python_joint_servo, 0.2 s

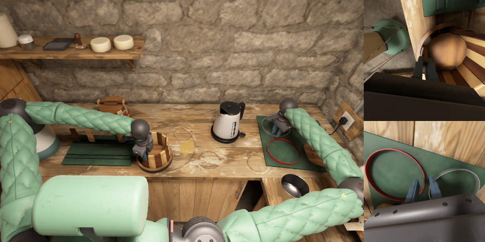R joints 120 82 -123 88 -86 86 -103, 681 -775 982, 0 0 -100, 95 31 0, 26. L joints 107 29 -102 128 99 -78 -18, 528 -23 1018, 0 1 -100, 90 -43 0, 9. Torso joints 643. Base. Camera -91 -176 1873, 71 -4 -70, -5 -100 0
right.servo_j([2.094, 1.432, -2.155, 1.538, -1.508, 1.500, -1.805])
right.gripper.move(0.026)
left.servo_j([1.865, 0.504, -1.779, 2.242, 1.728, -1.366, -0.321])
left.gripper.move(0.009)
torso.move(0.643)
base.move(0.000, 0.000, 0.000)

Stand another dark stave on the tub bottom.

left.servo_j([1.864, 0.504, -1.779, 2.242, 1.727, -1.365, -0.321])
left.gripper.move(0.023)
